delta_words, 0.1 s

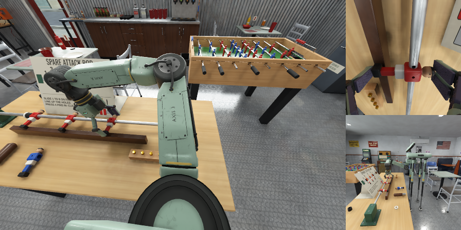R -297 436 339, 29 96 -5, 9 2 100, 114. Base. Camera 493, 0 74 68, 100 0 0

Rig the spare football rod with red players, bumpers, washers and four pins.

R left 18 down 1 away 2 tipaway 1 close 14 B500500500
